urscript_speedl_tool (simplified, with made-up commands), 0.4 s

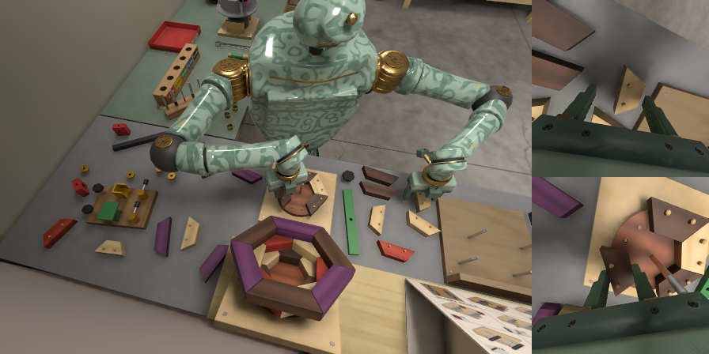R 52 708 355, 0 100 0, 96 0 28, 36. L 499 753 359, 16 99 -3, 98 -16 -11, 74. Base. Camera 790, -1 87 50, 100 1 0

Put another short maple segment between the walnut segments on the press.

right: speedl(in_tool([0.001, 0.002, 0.022, 0.00, 0.00, 0.00]), a=5)
right: rq_move(255)
left: speedl(in_tool([0.001, 0.003, 0.033, -0.01, 0.01, 0.01]), a=5)
left: rq_move(123)
set_base([0.000, 0.000, 0.000])
